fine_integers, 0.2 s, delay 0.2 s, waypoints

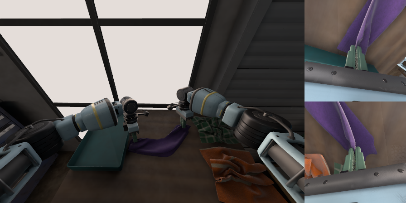R 596 -191 44, -25 -6 -97, 92 30 -26, 4. L 502 95 43, -26 -8 -96, -91 -30 27, 3. Base. Head 0 38. Camera 189 0 550, 79 0 -61, 0 -100 0
59606,-19104,4394,-17399,-23938,2992,401,50182,9471,4302,23575,-17093,-2423,256,0,0,0,17,6620

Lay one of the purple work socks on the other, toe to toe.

60784,-18628,3231,-17434,-23978,2981,1101,51304,9893,3127,23610,-17097,-2388,1056,2,39,2,24,6621
